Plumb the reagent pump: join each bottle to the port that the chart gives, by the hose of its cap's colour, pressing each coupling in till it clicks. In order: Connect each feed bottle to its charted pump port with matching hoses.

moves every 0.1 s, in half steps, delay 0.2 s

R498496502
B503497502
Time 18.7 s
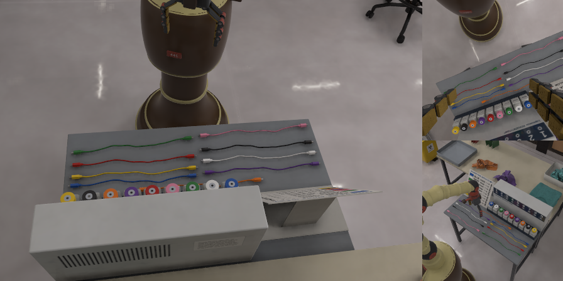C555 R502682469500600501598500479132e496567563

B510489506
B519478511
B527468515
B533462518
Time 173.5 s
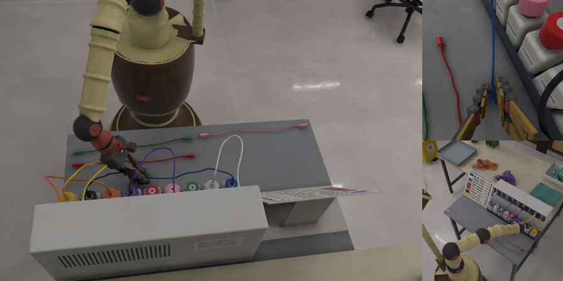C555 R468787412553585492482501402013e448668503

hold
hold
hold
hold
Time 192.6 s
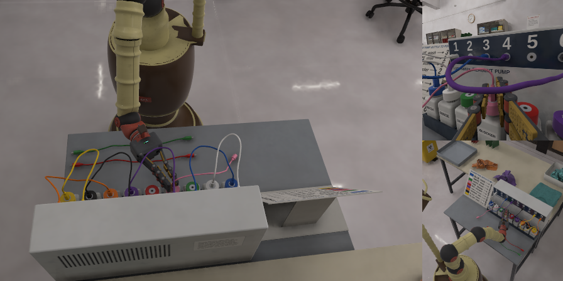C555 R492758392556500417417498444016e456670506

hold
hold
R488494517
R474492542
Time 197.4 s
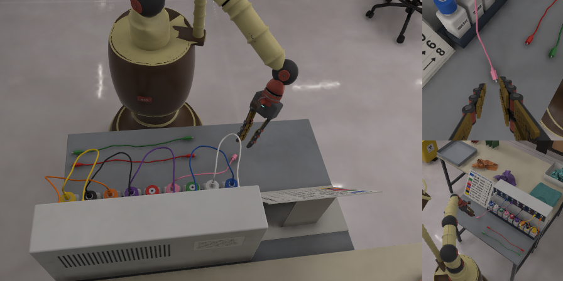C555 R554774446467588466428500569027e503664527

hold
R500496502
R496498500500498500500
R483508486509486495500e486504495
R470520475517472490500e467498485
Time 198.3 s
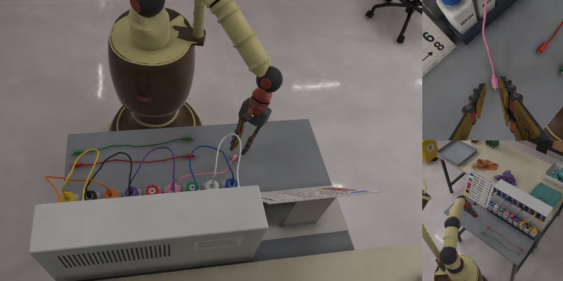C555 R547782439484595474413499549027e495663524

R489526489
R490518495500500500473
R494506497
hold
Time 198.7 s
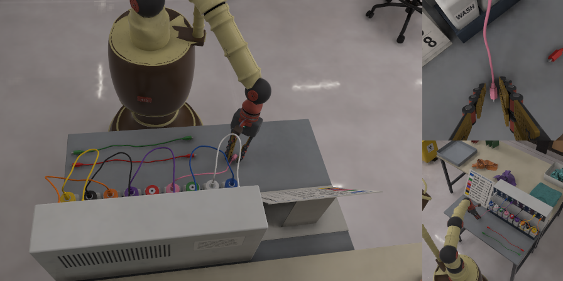C555 R545787437485596475412499548027e495665521

R498496502498500500500
hold
hold
hold
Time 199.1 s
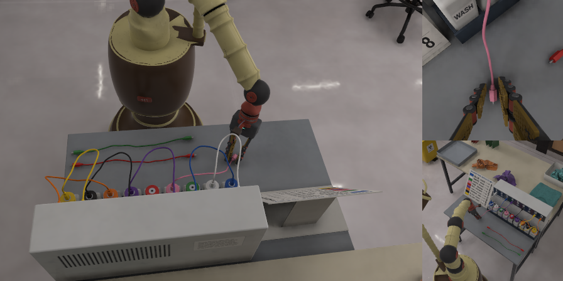C555 R545787437485595474412499548018e495666521

hold
hold
hold
R498498502
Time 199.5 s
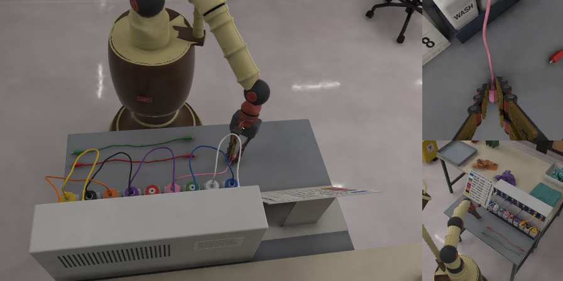C555 R545787437485595474412499548013e495666521

hold
hold
R497468508
R493438515500502500500
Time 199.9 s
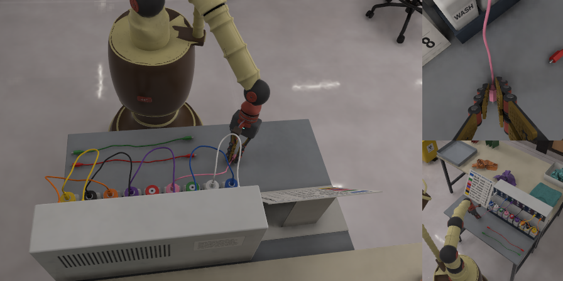C555 R545787437485595474412499548013e495666521

R471414529500512498500
R442414541500524496500
R417432544499538494500
R403454545501550492500
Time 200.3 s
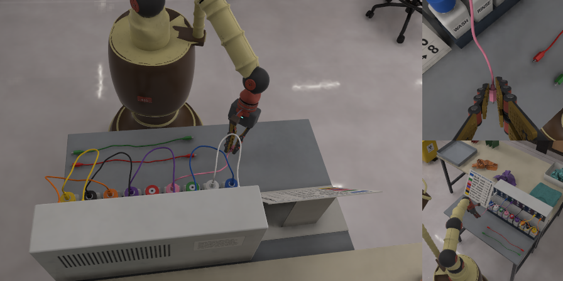C555 R537771443485596475418502558013e488656529

R410452534501558492500
R426434521501560492500
R445420511501562492500
R459414504501562490500
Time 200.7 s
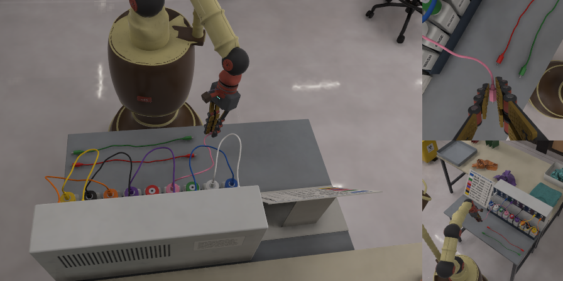C555 R521761449483596480444507583013e476649539

R472414497499560492500
R478414494499560492500
R485414489499562490500
R487416485499562490500
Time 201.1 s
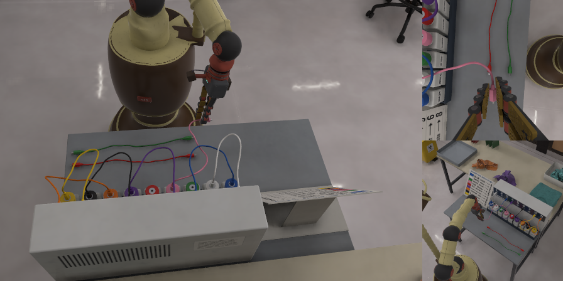C555 R514742448483598488492511599013e472644542

R490420477499560490500
R495424467499560490500
R500430456499560490500
R503438444497558490500
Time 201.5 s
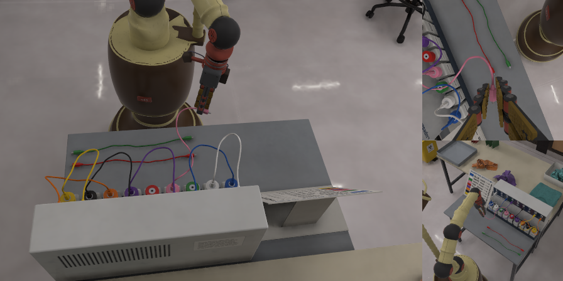C555 R513727443486599494532511594013e472640538

R508450434497558490500
R513460425497560490500
R518472417497560490500
R521482410497558490500
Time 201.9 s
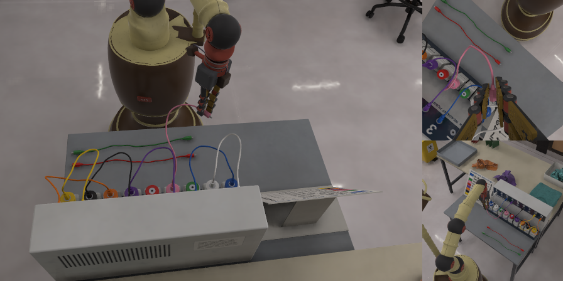C555 R516715426492600498574507566013e476639525

R523494402497558490500
R526506396495556489500
R526526394495548489500
R524544400495536491500
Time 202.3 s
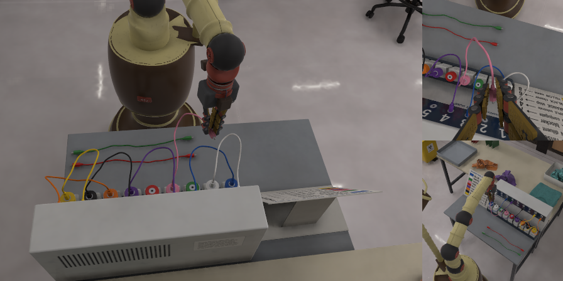C555 R520715407497600500594503534013e482646505

R518568413496520496500
R515582431
R511582453
R504566474
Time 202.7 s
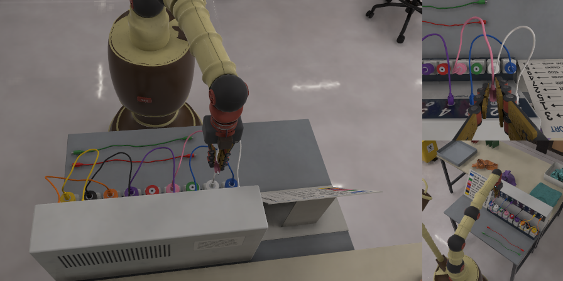C555 R525731386500600500599500516013e487659487

R501536492
R498510502
hold
hold
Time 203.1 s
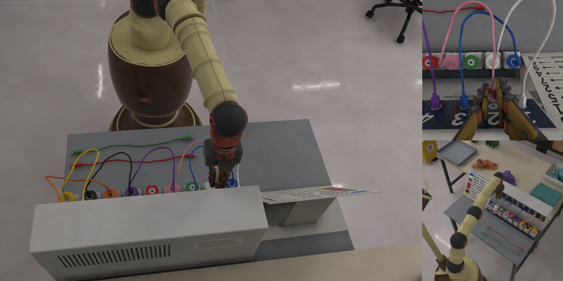C555 R526738384500600498599500517013e488663484

hold
R500502496500502500500
R503508492502504500500
R501506490
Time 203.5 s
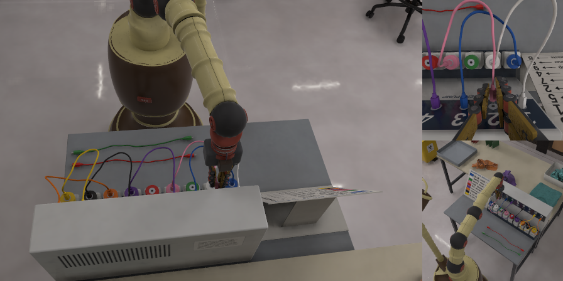C555 R526739383500600499599500516013e488664484

R501500490
R498494496
R498494498
R498494496
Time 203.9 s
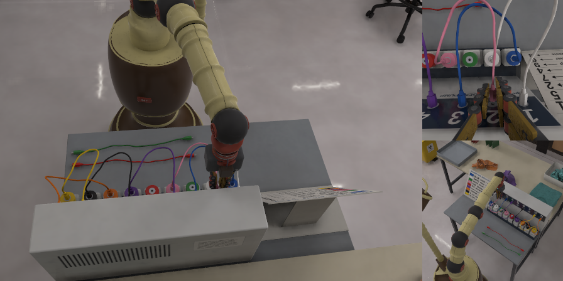C555 R526740381500600500599500515013e489666481

R499494494
Re506522484
hold
hold
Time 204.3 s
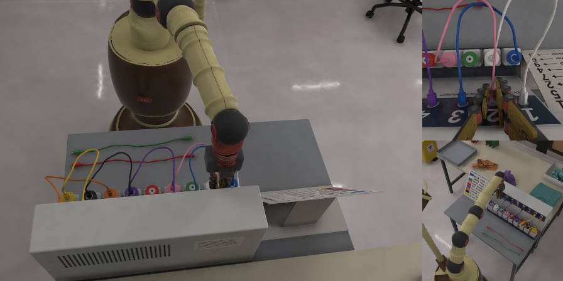C555 R526740381500600500599500515012e489668480

R498494496
R499492494
hold
hold
